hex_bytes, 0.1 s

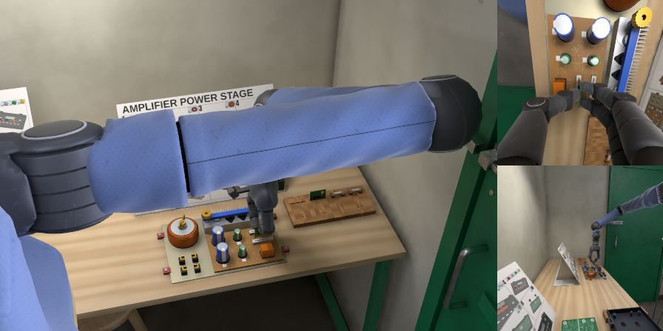R 28 1106 1061, -1 100 6, -23 -6 97, 0, tips 0 -10 176, 15 9 177, -15 9 177. Base. Camera 1180, 0 65 76, 100 1 0

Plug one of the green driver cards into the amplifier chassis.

8027FD806800800800FFC800800800800800800800800800800800800
